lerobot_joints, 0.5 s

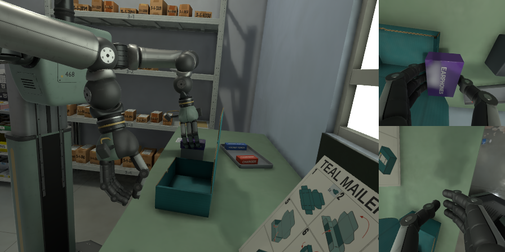R joints 101 49 -108 123 -72 -18 -48, 517 -222 939, 34 -1 -94, -82 -50 -29, 5, tips 0 -12 145, 23 11 146, 0 10 146, -23 10 147. L joints 94 50 -98 126 -83 -15 91, 481 224 942, 25 3 -97, -28 96 -4, 53, tips 0 37 145, 23 -34 146, 0 -34 147, -23 -34 147. Torso joints 742. Base. Camera 819 -613 1218, -38 89 -23, 91 41 7
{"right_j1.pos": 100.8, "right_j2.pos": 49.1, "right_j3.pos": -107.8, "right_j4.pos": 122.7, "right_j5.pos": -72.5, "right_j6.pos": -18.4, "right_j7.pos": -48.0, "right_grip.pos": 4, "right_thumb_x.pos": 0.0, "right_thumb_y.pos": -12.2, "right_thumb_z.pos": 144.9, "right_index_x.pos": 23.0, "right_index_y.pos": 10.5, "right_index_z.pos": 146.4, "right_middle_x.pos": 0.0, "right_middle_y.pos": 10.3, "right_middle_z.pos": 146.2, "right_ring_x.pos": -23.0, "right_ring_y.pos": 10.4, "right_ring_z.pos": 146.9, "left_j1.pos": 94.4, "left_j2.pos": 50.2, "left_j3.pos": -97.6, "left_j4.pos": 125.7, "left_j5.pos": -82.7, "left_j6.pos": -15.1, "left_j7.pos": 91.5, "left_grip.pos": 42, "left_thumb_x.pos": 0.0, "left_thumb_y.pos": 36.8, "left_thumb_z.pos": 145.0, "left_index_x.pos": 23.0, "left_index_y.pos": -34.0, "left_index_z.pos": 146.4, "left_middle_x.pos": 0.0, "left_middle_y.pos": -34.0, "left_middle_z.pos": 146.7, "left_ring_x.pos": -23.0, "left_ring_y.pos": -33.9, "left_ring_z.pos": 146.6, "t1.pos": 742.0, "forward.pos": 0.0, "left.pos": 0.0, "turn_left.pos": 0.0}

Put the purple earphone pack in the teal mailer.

{"right_j1.pos": 100.8, "right_j2.pos": 49.1, "right_j3.pos": -107.8, "right_j4.pos": 122.9, "right_j5.pos": -72.5, "right_j6.pos": -18.5, "right_j7.pos": -47.8, "right_grip.pos": 4, "right_thumb_x.pos": 0.0, "right_thumb_y.pos": -12.6, "right_thumb_z.pos": 144.5, "right_index_x.pos": 23.0, "right_index_y.pos": 10.8, "right_index_z.pos": 146.5, "right_middle_x.pos": 0.0, "right_middle_y.pos": 10.5, "right_middle_z.pos": 146.3, "right_ring_x.pos": -23.0, "right_ring_y.pos": 10.8, "right_ring_z.pos": 146.7, "left_j1.pos": 104.2, "left_j2.pos": 28.4, "left_j3.pos": -113.3, "left_j4.pos": 115.6, "left_j5.pos": -71.6, "left_j6.pos": -8.8, "left_j7.pos": 99.0, "left_grip.pos": 30, "left_thumb_x.pos": 0.0, "left_thumb_y.pos": 24.3, "left_thumb_z.pos": 143.0, "left_index_x.pos": 23.0, "left_index_y.pos": -27.5, "left_index_z.pos": 145.6, "left_middle_x.pos": 0.0, "left_middle_y.pos": -27.3, "left_middle_z.pos": 145.8, "left_ring_x.pos": -23.0, "left_ring_y.pos": -26.3, "left_ring_z.pos": 145.7, "t1.pos": 742.5, "forward.pos": -0.1, "left.pos": -0.1, "turn_left.pos": 0.0}
